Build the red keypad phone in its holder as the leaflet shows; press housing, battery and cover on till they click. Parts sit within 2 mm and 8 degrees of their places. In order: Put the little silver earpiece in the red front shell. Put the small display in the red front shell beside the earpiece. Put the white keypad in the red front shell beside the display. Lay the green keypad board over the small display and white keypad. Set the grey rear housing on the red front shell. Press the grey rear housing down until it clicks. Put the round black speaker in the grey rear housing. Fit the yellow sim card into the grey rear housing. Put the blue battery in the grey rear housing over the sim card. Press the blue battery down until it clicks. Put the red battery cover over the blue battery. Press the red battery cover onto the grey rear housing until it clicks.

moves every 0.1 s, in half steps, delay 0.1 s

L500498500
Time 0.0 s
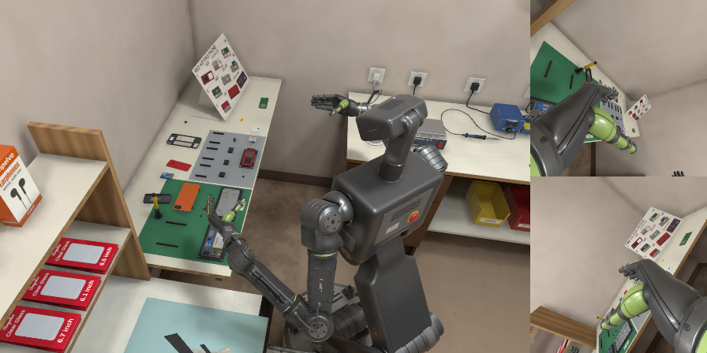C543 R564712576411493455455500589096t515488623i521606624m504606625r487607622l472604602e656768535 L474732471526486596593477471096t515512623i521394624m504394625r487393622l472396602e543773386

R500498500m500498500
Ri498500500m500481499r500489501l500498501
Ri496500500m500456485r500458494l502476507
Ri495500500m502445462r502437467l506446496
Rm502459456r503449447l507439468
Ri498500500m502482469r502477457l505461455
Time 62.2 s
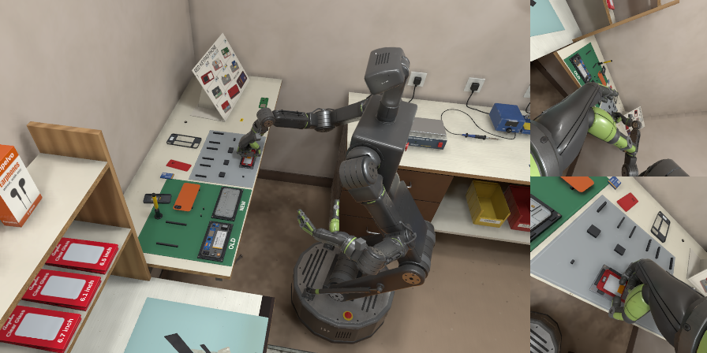C543 R494787584526596491406528521012t517528607i517567608m506544574r490540566l478539560e575756610 L547726456484473595594468507096t515512623i521394624m504394625r487393622l472396602e624771460

R516498504497498466500t501503500i501496500m500500501e466454501
R512502504499500476500m500500501l500500501e476468499
R508504502500500486500t500504500i500498500e486480500
R504510502500500494500t500500499m500500499e496490502
R500508502t500502498i500496498m500500497r500500498l500500498e500496504
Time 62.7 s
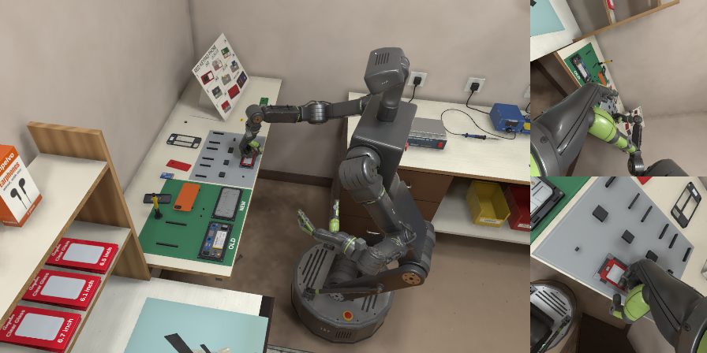C543 R498788585549586489416550519006t518531606i518562608m506543574r490541566l479539560e566745610 L546726456484473595594468507096t515512623i521394624m504394625r487393622l472396602e624770460

R502508502t500499500i500499500m500500499r500499500l501500500
R502506500t500502499i500498499m500500499r500500499l500500499
R502504498t500500501i499503502m500500502r500500501l500500501
R500502496
R500502494i499503502
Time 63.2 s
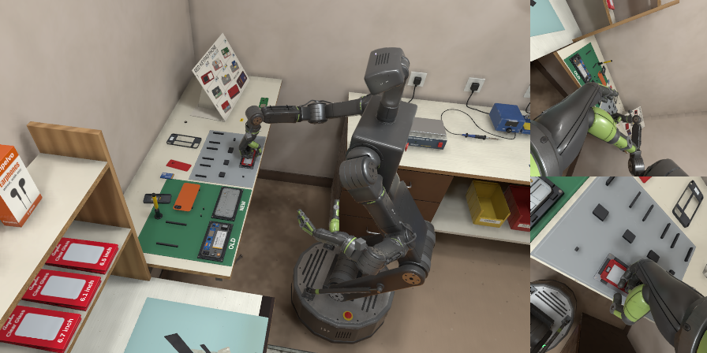C543 R498788585549587489416550519004t518532606i518560607m506543573r490540565l479539559e566745610 L547726456484473595594468507096t515512623i521394624m504394625r487393622l472396602e624771460

R500502494i499503502
hold
R502502500i499503501
R502498502
R500492506502500506500
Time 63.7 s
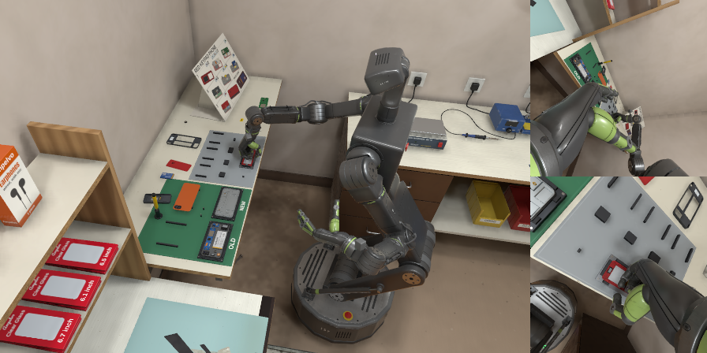C543 R498788583549587489416550519005t518532606i518561608m506543574r490540566l478539560e566745609 L547726456484473595594468507096t515512623i521394624m504394625r487393622l472396602e624771460

R498486510504500516500
R498482514505500526500i500499500
R497478520507500534500
R497478518507500532500
R500486512503500522500i500499499
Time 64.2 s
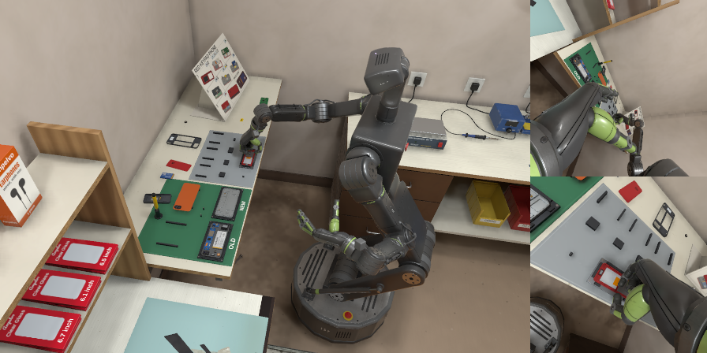C543 R496784587529596494407529521006t518532606i518562608m506543574r490540566l478539560e572748615 L546726456484473595594468507096t515512623i521394624m504394625r487393622l472396602e624771460

R500492508502500512500
R500496504502500506500
hold
R500498502500500502500
hold
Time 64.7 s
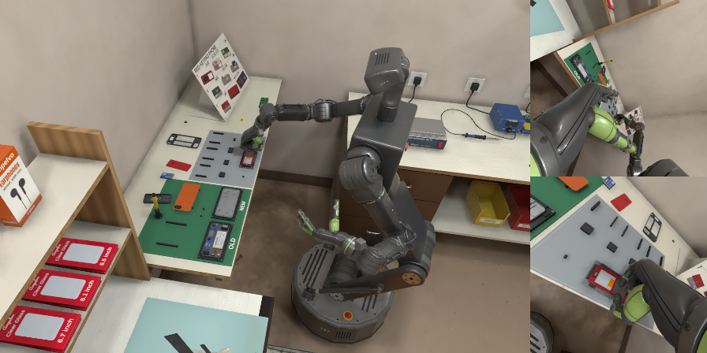C543 R496783589520598496405520522006t518532606i518562608m506543574r490540566l478539560e576750619 L547726456484473595594468507096t515512623i521394624m504394625r487393622l472396602e624771460

hold
hold
R500492502500500502500t499488501i499512500
R502486506502500506500t498485502i498516500
R505482522504500516500
R511482538503498528500t498494500
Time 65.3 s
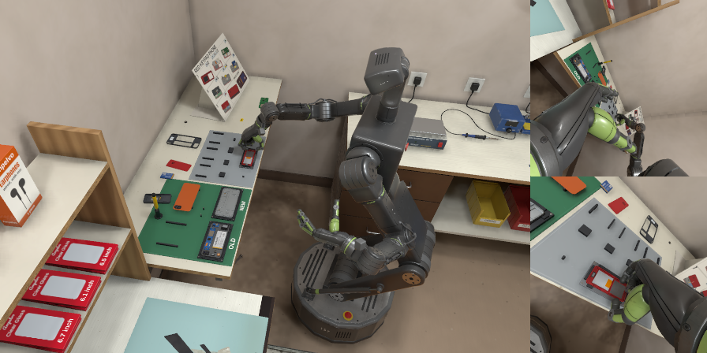C543 R495781590516599497404516522024t516520608i516574608m506543574r490540566l478539560e576749620 L546726456484473595594468507096t515512623i521394624m504394625r487393622l472396602e624771460

R516486562507492538500t499498499
R518492585511486542500t500499499
R517496603513478534500e596492563
R515500610513470522500
R507502612510460504500
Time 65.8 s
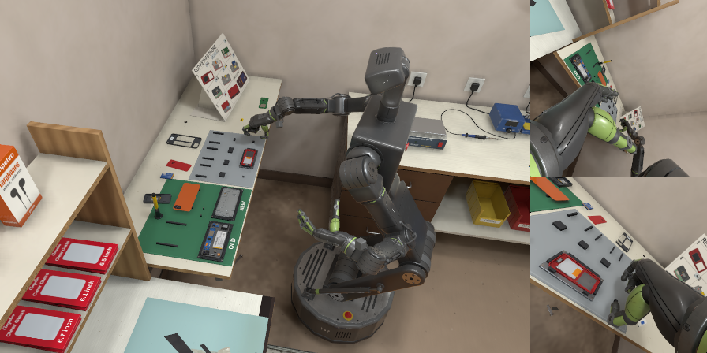C543 R498778612483598505402483508029t516517607i516578608m506543574r490540566l478539560e597752634 L547726456484473595595468507096t515512623i521394624m504394625r487393622l472396602e624771460

R503504608504456488500
R497502600497456480500
R494506584491456476500
R494514564487462478500
R495524544485470482500
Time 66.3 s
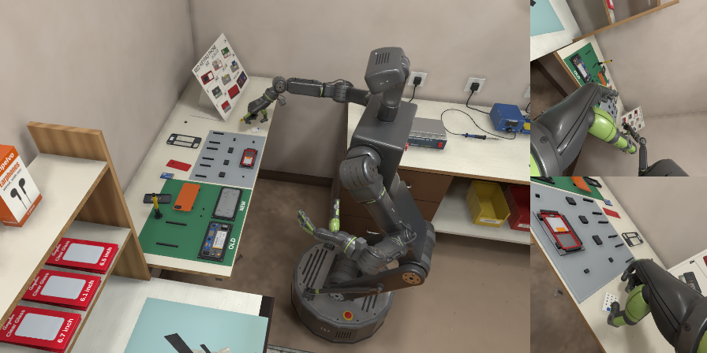C543 R499781640498600496406496466029t516517607i516578608m506543574r490540566l478539560e595738641 L547726457484473595594468507096t515512623i521394624m504394625r487393622l472396602e624771460

R497528524488480488500
R500526510494492494500
R502518504500498496500
R502510502
hold
